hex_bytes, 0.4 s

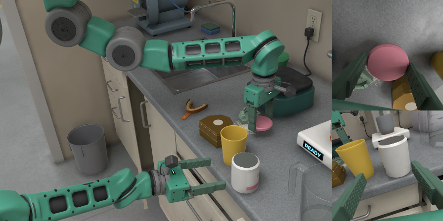R 67 656 712, 95 14 28, 28 0 -96, 86. L 230 651 918, -1 100 0, -75 -1 -66, 72. Base. Camera 709, -5 54 84, 100 9 0

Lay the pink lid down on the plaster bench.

7B53EB79198A82A7C30087F77E2A0A7F48058135E8800800800
